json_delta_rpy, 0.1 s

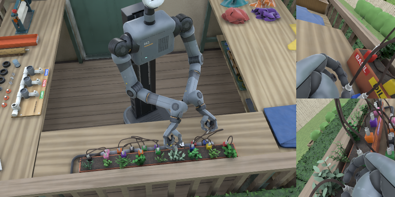R 661 -193 135, 85 -1 -52, -20 -93 -31, 7, tips 16 30 107, 25 64 109, 6 44 65, -13 42 58. L 647 50 70, 64 -58 -50, -56 -80 22, 1, tips 18 -34 108, 25 -57 108, 6 -45 63, -14 -43 56. Base. Camera 1157 -604 1412, -54 28 -80, 49 87 -3

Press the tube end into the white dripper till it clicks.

{"right": {"grip": 0.08, "middle": {"middle_x": 0.0, "middle_y": -0.4, "middle_z": 1.9}, "ring": {"ring_x": 0.1, "ring_y": 0.0, "ring_z": 1.7}}, "left": {"grip": 0.00}}
